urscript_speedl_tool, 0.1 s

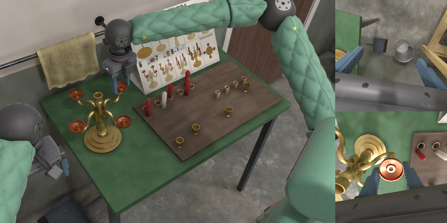R -105 813 857, -1 100 -3, 65 3 76, 47. L -246 719 414, 0 100 0, -79 0 -62, 110. Base. Camera 1019, 5 74 68, 100 -7 0

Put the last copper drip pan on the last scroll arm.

speedl(in_tool([0.001, 0.007, -0.002, 0.00, 0.00, 0.00]), a=5) # right
rq_move(152) # right
speedl(in_tool([0.000, 0.000, 0.000, 0.00, 0.00, 0.00]), a=5) # left
rq_move(0) # left
set_base([0.000, 0.000, 0.00])
